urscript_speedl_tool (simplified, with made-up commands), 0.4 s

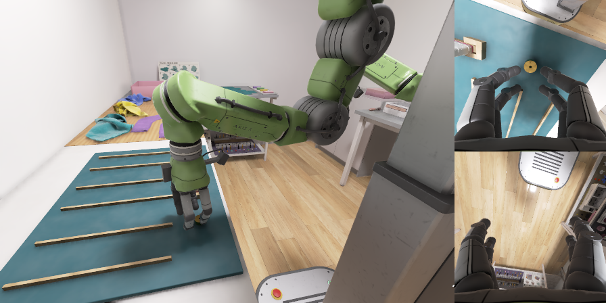R 386 234 737, 0 100 0, -89 0 -46, 126, tips 18 -74 147, 18 74 147, -18 74 147, -18 -74 147. L -73 326 348, 0 100 0, 47 0 -88, 31, tips 18 24 147, 18 -24 146, -18 -24 146, -18 24 146. Base. Camera 370, 1 44 90, 100 -2 0

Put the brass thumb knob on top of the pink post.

right: speedl(in_tool([0.000, 0.000, 0.000, 0.00, 0.00, 0.00]), a=5)
right: rq_move(0)
right: set_thumb([0.000, 0.000, 0.000])
right: set_index([0.000, 0.000, 0.000])
right: set_middle([0.000, 0.000, 0.000])
right: set_ring([0.000, 0.000, 0.000])
left: speedl(in_tool([0.002, 0.000, 0.008, 0.00, 0.00, 0.00]), a=5)
left: rq_move(191)
left: set_thumb([0.000, 0.000, 0.000])
left: set_index([0.000, 0.000, 0.000])
left: set_middle([0.000, 0.000, 0.000])
left: set_ring([0.000, 0.000, 0.000])
set_base([0.000, 0.000, 0.000])
